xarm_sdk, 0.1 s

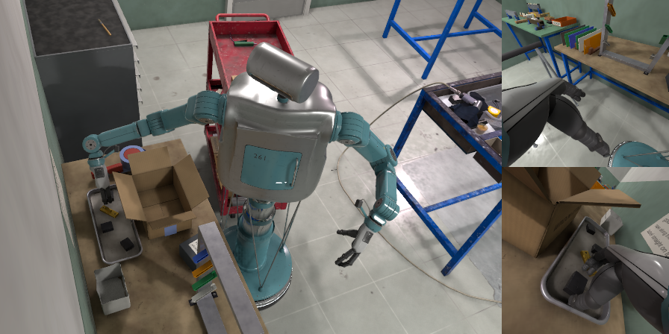R 113 -628 31, -2 7 -100, 93 36 1, 57, tips 15 11 124, 21 83 126, 4 83 125. L 300 290 169, -17 -57 -81, -98 -1 21, 96, tips 15 12 123, 21 -106 124, 4 -106 125. Base. Camera 1226 -86 1526, -68 1 -73, -10 99 11
right.set_servo_cartesian([113.3, -628.3, 30.9, 179.7, -3.9, 111.1])
right.set_gripper_position(508)
right.move_thumb(15.3, 10.9, 124.2)
right.move_index(21.1, 83.1, 125.5)
right.move_middle(4.2, 83.4, 125.3)
left.set_servo_cartesian([300.1, 290.5, 168.9, 165.1, -33.5, -81.4])
left.set_gripper_position(850)
left.move_thumb(15.2, 12.0, 123.1)
left.move_index(21.2, -105.7, 124.2)
left.move_middle(4.1, -106.2, 125.3)
base.move(0.0, 0.0, 0.0)

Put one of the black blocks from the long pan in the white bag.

right.set_servo_cartesian([112.9, -628.5, 23.3, 179.8, -3.8, 111.1])
right.set_gripper_position(515)
right.move_thumb(14.9, 10.3, 124.2)
right.move_index(21.0, 83.3, 125.6)
right.move_middle(4.2, 83.6, 125.3)
left.set_servo_cartesian([300.4, 290.2, 168.8, 165.1, -33.5, -81.4])
left.move_thumb(15.1, 11.9, 123.1)
left.move_index(21.2, -105.6, 124.3)
left.move_middle(4.1, -106.1, 125.3)
base.move(-0.1, 0.2, 0.0)
